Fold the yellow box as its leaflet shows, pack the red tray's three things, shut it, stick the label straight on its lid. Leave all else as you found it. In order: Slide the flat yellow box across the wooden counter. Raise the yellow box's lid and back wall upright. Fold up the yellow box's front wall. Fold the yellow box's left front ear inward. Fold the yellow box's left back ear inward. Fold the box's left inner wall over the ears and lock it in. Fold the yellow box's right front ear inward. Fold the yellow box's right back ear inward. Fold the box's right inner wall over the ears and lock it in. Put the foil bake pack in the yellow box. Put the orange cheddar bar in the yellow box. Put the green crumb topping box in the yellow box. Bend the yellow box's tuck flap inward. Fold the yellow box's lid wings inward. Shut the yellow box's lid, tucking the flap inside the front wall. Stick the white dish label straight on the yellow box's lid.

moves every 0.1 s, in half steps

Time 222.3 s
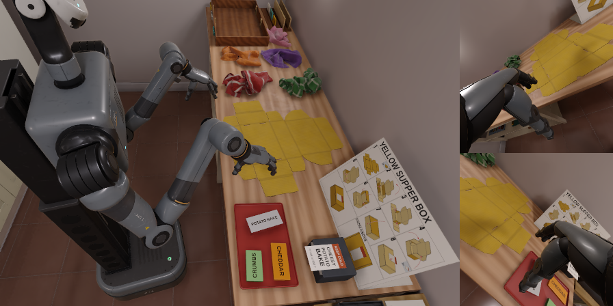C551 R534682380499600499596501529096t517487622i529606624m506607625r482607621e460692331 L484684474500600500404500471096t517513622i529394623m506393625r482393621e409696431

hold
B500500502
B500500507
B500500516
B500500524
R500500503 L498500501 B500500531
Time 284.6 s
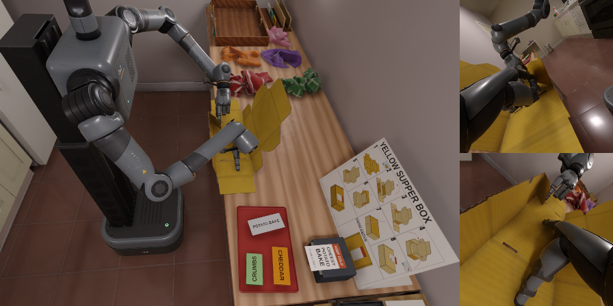C551 R524733432502600495488505599096t519468612i533640600m506651605r479638603e458682361 L506729488504594466490534593000t535423594i530390621m506460565r487462559e438647558

L506502513497492500500
L509502526497482500500i500500499
L508502533497478500500
L503502534496476498500i500501500
L498504534496476498500i500501500
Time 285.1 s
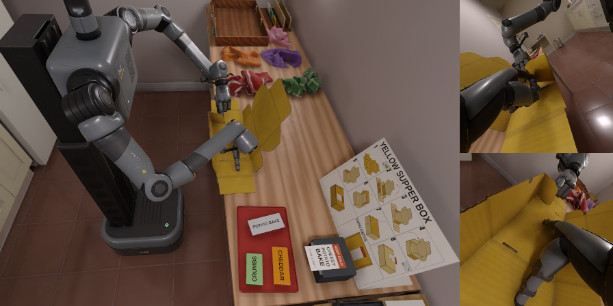C551 R524733432502600495488505599096t519468612i533640600m506651605r479638603e458682361 L507729495510593465475537590000t535423594i530390620m506460565r487462559e432647561

L492502531496478498500i500500501
L487500530496478498500
L484500530497478500500
L480502528499478498500
L480502523497480497500
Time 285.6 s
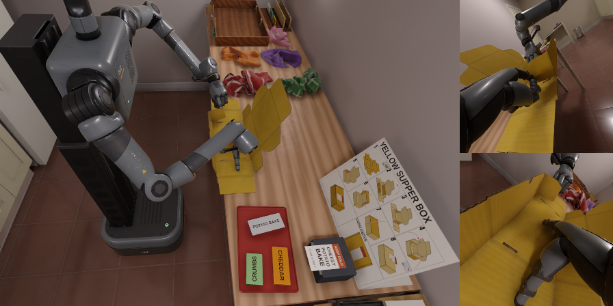C551 R524733432502600495488505599096t519468612i533640600m506651605r479638603e458682361 L503728504518592465458540581000t535423594i530390621m506460565r487462559e419645564

L486502512499488498500
hold
hold
L504502499
hold
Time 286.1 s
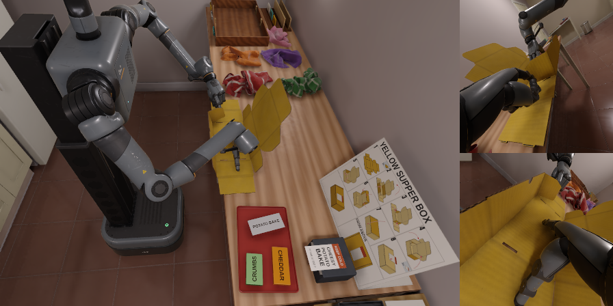C551 R524733432502600495488505599096t519468612i533640600m506651605r479638603e458682361 L501728505521591465454540579000t535423594i530390621m506460565r487462559e415644565

hold
L504502499
L506502498
hold
hold
hold
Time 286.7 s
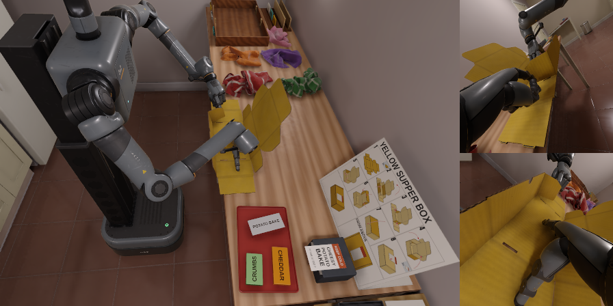C551 R524733432502600495488505599096t519468612i533640600m506651605r479638603e458682361 L501728505521591465454540579000t535423594i530390621m506460565r487462559e416645564

L529498533504500505500
L556494565508500509500
L570492577509500511500
L570494569509500511500
L575496556508500506500
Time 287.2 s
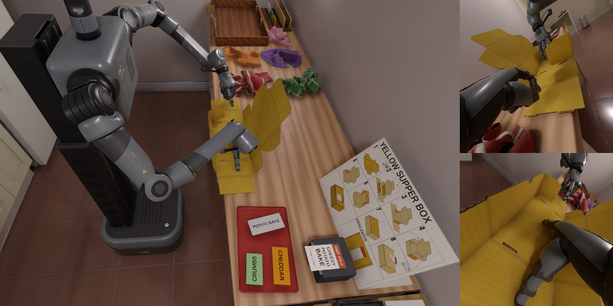C551 R524733432502600495488505599096t519468612i533640600m506651605r479638603e457682361 L514727520515595471452532581000t535423594i530390621m506460565r487462559e427643563

L582502540507500505500
L589508523504500502500
L593510507503498497500
L585514482
L572516461499494496500
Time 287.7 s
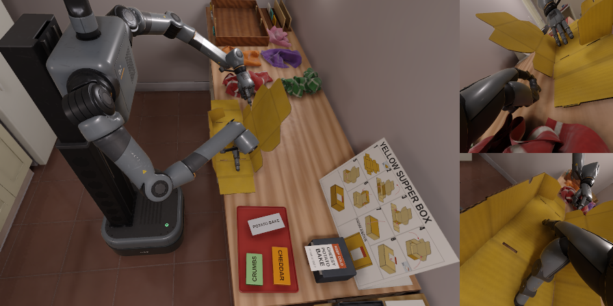C551 R524733432502600495488505599096t519468612i533640600m506651605r479638603e457682361 L539730522515595474451530582000t535423594i530390621m506460565r487462559e446650553

L558518439496492495500
L540516431495492494500
L506504455496496495500
L474490491497502497500
L460484511497504497500
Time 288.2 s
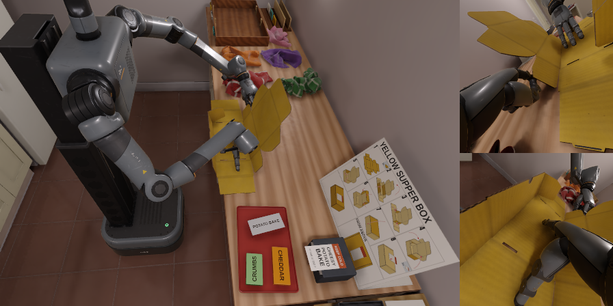C551 R524733432502600495488505599096t519468613i533640600m506651605r479638603e458682361 L541730512519594471450535579000t535423594i530390621m506460565r487462559e448654550

L457484511496504498500
L458484510497506500500
L458486507497508500500
L459494504496510498500
L459500499492514497500
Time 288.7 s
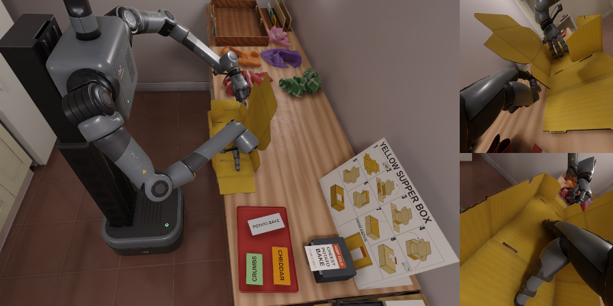C551 R524733432502600495488505599096t519468612i533640600m506651605r479638603e458682361 L529726514519592466456539581000t535423594i530390621m506460565r487462559e438650557

L460508490490516495500i500500499
L463514482490514495500
L469516474492512497500
L474518467493510498500
L482520460496508501500i500501501
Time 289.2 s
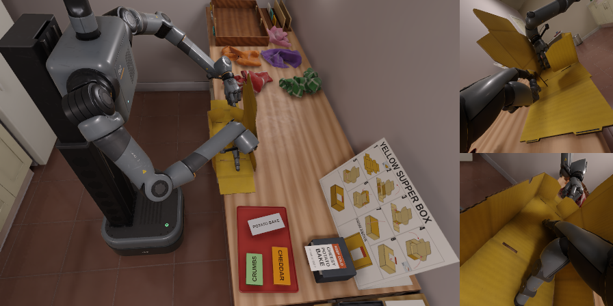C551 R524733432502600495487505599096t519468612i533640600m506651605r479638603e458682361 L520729508518589457467546582000t535423594i530390620m506460565r487462559e433653558

L490518455497508500500
L502516453500508500500
L507516457500506500500i500499500
L509510471
hold
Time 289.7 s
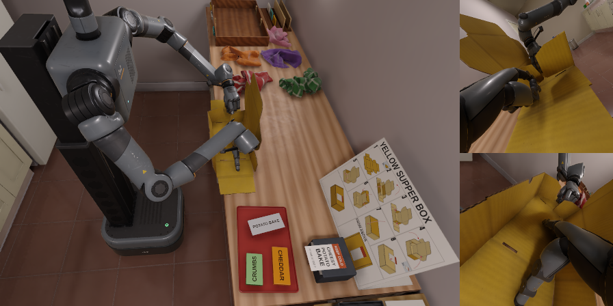C551 R524733432502600495487505599096t519468612i533640600m506651605r479638603e458682361 L519732498516588455471547583000t535423594i529390621m506460565r487462559e436657555

hold
hold
Li500499499
hold
L508504491
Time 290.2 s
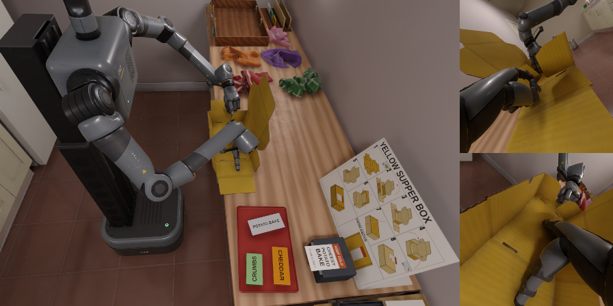C551 R524733432502600495487505599096t519468612i533640600m506651605r479638603e458682361 L519732498516588455471547583000t535423594i530390620m506460565r487462559e436657555

L516506473501498502500
L525508462501496502500
L533508461500494500500
L529506472500494500500
L515504487i500500501
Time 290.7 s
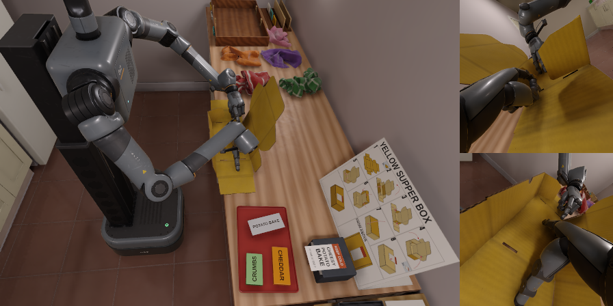C551 R524733432502600495487505599096t519468612i533640600m506651605r479638603e458682361 L525733490517588456468547582000t535423594i530390620m506460565r487462559e440660551

hold
hold
Li500499500
L503502500
Li500498499
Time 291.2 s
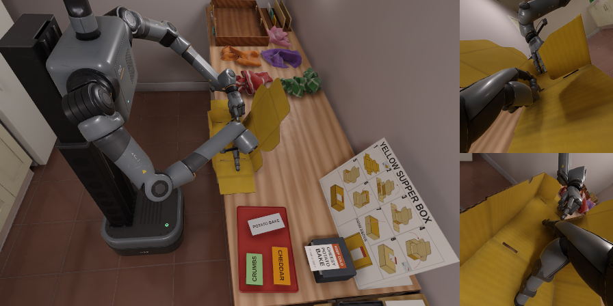C551 R524733432502600495487505599096t519468612i533640600m506651605r479638603e458682361 L525733489518588456468547582000t535423594i530389621m506460565r487462559e440660551

Li500499499
L498502504
L488500513500502500500
L483500520500504500500i500502500
L483500523501504502500i500503501
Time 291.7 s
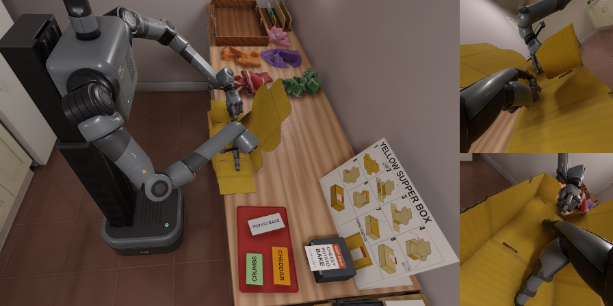C551 R524733432502600495487505599096t519468612i533640600m506651605r479638603e458682361 L522733493517588456469547582000t535423594i530389620m506460565r487462559e438659553

L486498523501504502500i500503501
L490498528500504500500
L492498528
L495496528i500499500
L498494528501498502500
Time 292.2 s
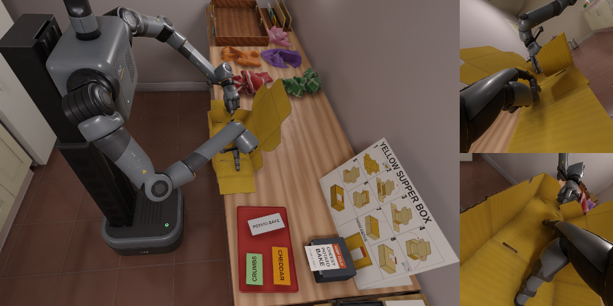C551 R524733432502600495487505599096t519468612i533640600m506651605r479638603e458682361 L519731500516588456471547583000t535423594i529390621m506460565r487462559e435656555

L500494527500496500500
L501494528500496500500
L505492530498496501500
L498482534498496501500
L479466542
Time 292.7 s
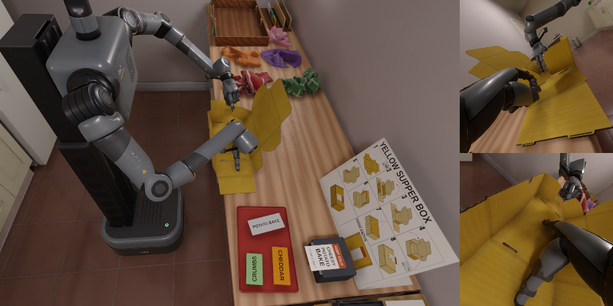C551 R524733432502600495487505599096t519468612i533640600m506651605r479638603e458682361 L518727509518588456468547582000t535423594i530390621m506460565r487462559e432653558

L464454550
L461450553
L470464539
L489484518
L501498502
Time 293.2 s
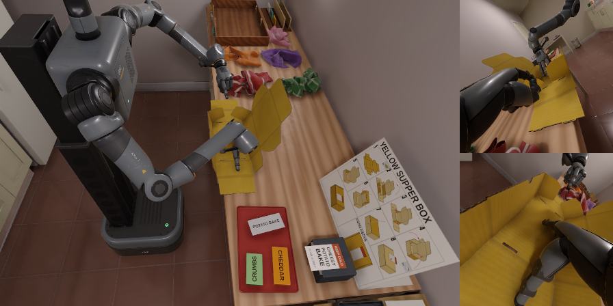C551 R524733432502600495488505599096t519468612i533640600m506651605r479638603e458682361 L510718519518588456467547582000t535423594i530390621m506460565r487462559e423643564

L506502498
hold
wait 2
L501504502
hold
hold
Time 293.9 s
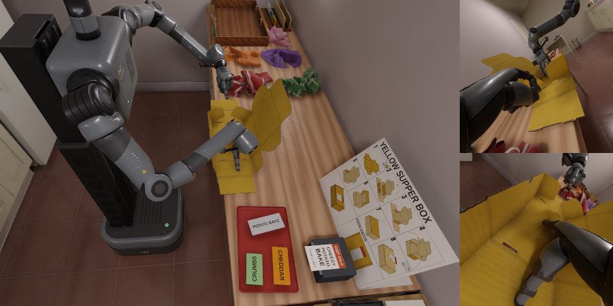C551 R524733432502600495487505599096t519468612i533640600m506651605r479638603e458682361 L510718519518588456468547582000t535423594i530390621m506460565r487462559e424643564

hold
Lt500502502
Lt499515515i500501501m500502511r500502505
Lt494544530i500503502m500489540r501501527
Lt488571529i499505503m500458557r499479554
Lt486568516i500503502m500434547r496444556
Lt487548501m500443522r495436536
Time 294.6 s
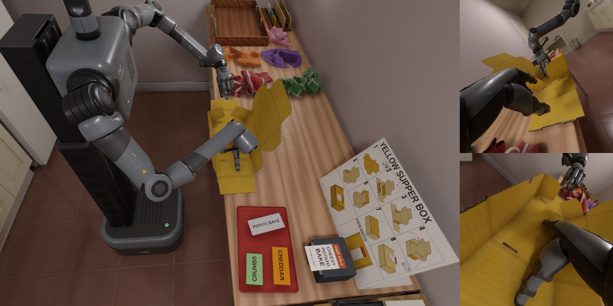C551 R524733432502600495487505599096t519468612i533640600m506651605r479638603e458682361 L510718519518588456468547582059t525485627i529393623m506427622r487447612e424643564

Lt492528495
Lm500488499r498481499
Lm500495499r499488498
Lr499491498
L488500505501492502500
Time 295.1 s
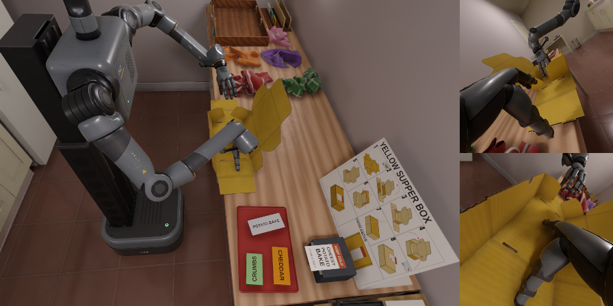C551 R524733432502600495487505599096t519468612i533640600m506651605r479638603e458682361 L510718519518588456468547582096t517512622i529394624m506393625r482397622e424643564

L457496511503476503500
L435494517505466503500
L428492518507464505500
L431492515504464505500
Re497504503 L437494515504466505500e446418499
